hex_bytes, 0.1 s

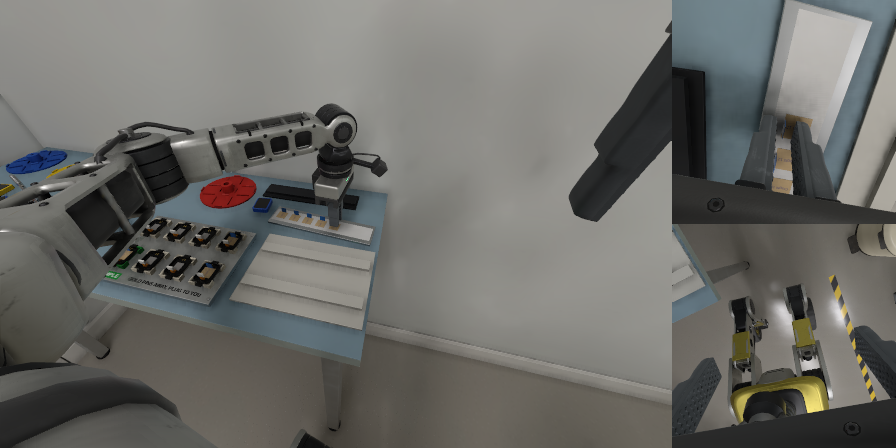R 184 74 81, 0 100 0, 91 0 -42, 110. L 0 384 445, 1 100 -1, -32 0 -95, 14. Base. Head 25 42. Camera 408, 0 67 74, 100 0 0

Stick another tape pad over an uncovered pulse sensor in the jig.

800800800800800800000800800800800800800FFF800800800800800
